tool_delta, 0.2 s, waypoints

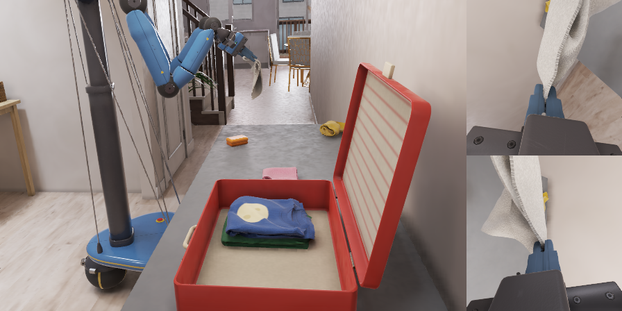R 80 197 1897, 75 64 16, 63 -77 12, 3. L 40 197 2095, 75 64 15, -63 77 -12, 6. Base. Camera 574, -1 32 95, 100 4 0

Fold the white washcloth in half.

R504494507503508504497 L500498498501500500494 B500500500
